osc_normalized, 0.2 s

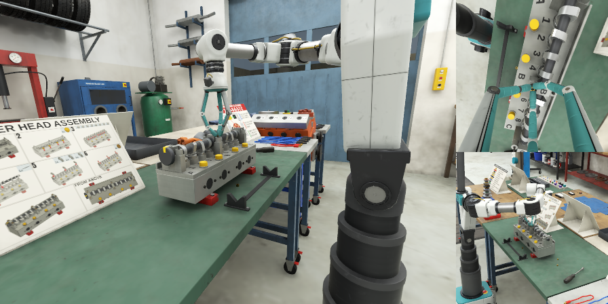R 473 -125 968, 0 0 -100, 98 -19 0, 4, tips 0 -7 199, 9 3 199, -6 6 198. Base. Camera 21 511 1083, 53 -82 -23, -84 -54 -4

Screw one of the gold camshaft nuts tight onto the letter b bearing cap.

[0.001, 0.002, 0.011, -0.002, -0.004, -0.639, 0.81, 0.000, 0.000, 0.000, -0.007, 0.007, -0.001, -0.006, -0.007, 0.003, 0.000, 0.000, 0.000]
